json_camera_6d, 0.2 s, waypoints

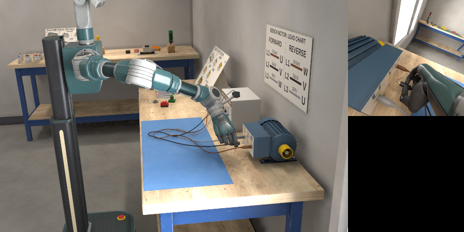R 243 119 1516, 37 87 33, 11 31 -94, 2, tips 19 35 106, 18 57 108, 6 46 62, -10 43 55, -22 42 50. Base. Camera 1502, -4 -94 -33
{"arm": {"position": [0.243, 0.119, 1.516], "rotation": [0.924, -0.382, -0.023, 0.105, 0.312, -0.944], "gripper": 0.002, "thumb": [0.019, 0.035, 0.106], "index": [0.018, 0.057, 0.108], "middle": [0.006, 0.046, 0.062], "ring": [-0.010, 0.043, 0.055], "little": [-0.022, 0.042, 0.050]}, "base": [0.000, 0.000, 0.000]}

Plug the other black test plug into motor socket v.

{"arm": {"position": [0.254, 0.118, 1.516], "rotation": [0.922, -0.385, -0.024, 0.105, 0.312, -0.944], "gripper": 0.001, "thumb": [0.019, 0.041, 0.103], "index": [0.019, 0.051, 0.105], "middle": [0.007, 0.046, 0.062], "ring": [-0.010, 0.043, 0.055], "little": [-0.022, 0.042, 0.050]}, "base": [0.000, 0.000, 0.000]}
